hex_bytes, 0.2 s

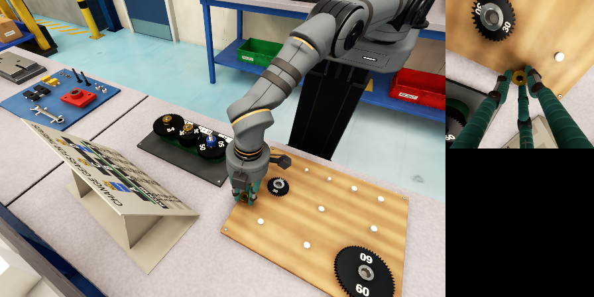R 37 587 332, -1 100 -1, 64 0 -77, 31. Base. Camera 1436, -4 75 66, 100 5 0

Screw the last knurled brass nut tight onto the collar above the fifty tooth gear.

800800800800800800D3C800800800
